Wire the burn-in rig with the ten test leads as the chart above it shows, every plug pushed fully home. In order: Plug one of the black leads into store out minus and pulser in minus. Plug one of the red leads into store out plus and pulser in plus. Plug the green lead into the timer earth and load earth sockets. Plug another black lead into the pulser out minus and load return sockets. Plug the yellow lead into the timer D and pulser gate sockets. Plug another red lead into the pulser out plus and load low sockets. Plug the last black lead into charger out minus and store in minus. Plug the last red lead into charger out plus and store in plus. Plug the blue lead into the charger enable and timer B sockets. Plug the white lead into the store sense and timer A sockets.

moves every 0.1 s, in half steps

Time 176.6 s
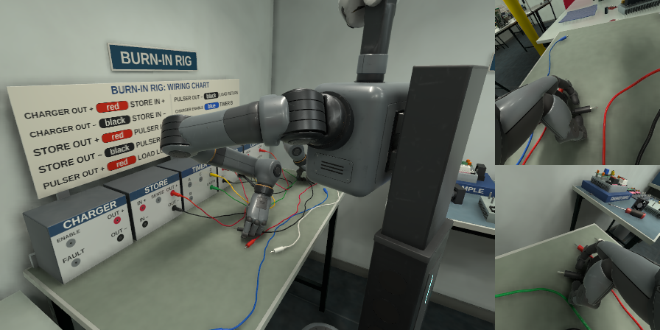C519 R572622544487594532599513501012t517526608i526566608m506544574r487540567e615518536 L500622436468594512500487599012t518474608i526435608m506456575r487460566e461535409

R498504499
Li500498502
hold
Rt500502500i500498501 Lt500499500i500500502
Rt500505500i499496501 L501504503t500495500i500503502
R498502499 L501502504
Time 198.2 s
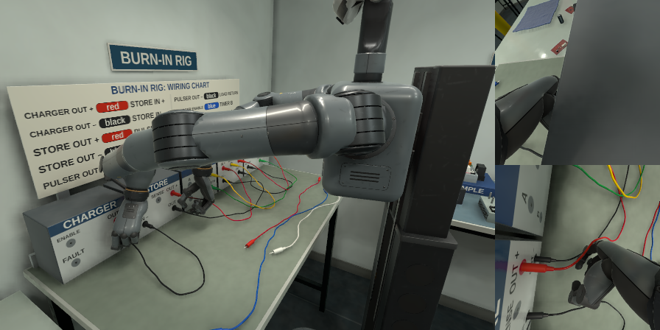C519 R454606441440571463562571533012t518526607i526567609m506544575r487540566e520528511 L416613410481593530499469595000t511463606i525443610m506455563r486457556e475525358

Lt500502499i500499499
R499500497 L499500502t500502500i500499499
L503498499500500500500t501506501i501495499m500501502r500501502
L506494496t503510502i501490499m500501506r500501505
L513488492t505508501i501492499m500502507r500501505
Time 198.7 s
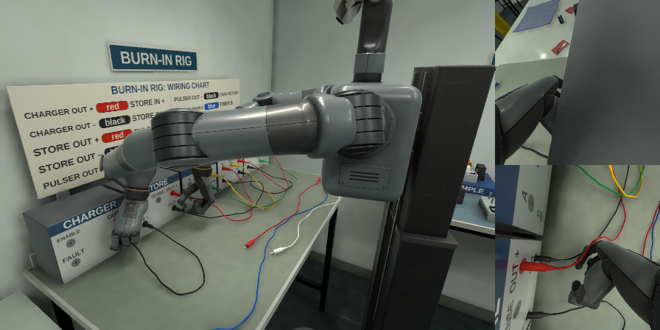C519 R454606441440571463562571533012t518526607i526567609m506544575r487540566e519528511 L416612410481593531499469595009t513471607i526434609m506456567r487458559e475524358

L519484487499504502500t504505501i500496500m500501507r500501505
L529482482499508504500m500500506r500501505
L537480477497512503500t501501500i500501500r500501505
R501500503 L542482476496516505500t501501500i500501500
L541486478496518505500m500500501
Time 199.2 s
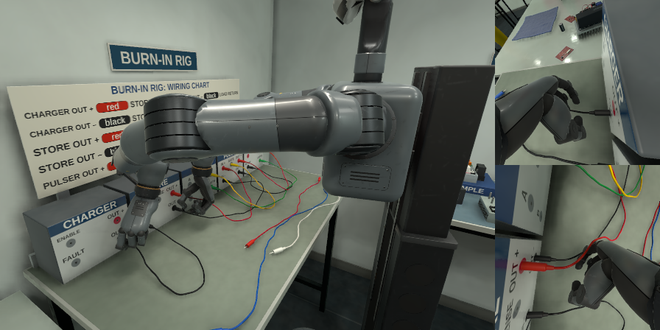C519 R454606441440571463562571534012t518526607i526567609m506544575r487540566e519528511 L426607404480593531511471595013t517474607i526433609m506456574r487459566e476517347

L533492482497512503500
L521494488497508501500
L510496495
hold
L500500500500500500500
hold
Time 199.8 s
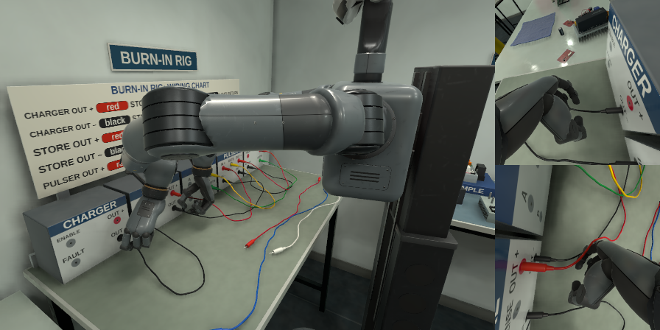C519 R454606441440571463562571534012t518526607i526567609m506544575r487540566e520528511 L430606402481593531516472595013t517474607i526433609m506456575r487459566e478515342

R503498499
R507494498503502499500 L503498499500498500500
R511490497504508499500 L508494501499494502500
R523484495506514496500 L515488501499490502500
R535478495508518494500 L520486498498488499500
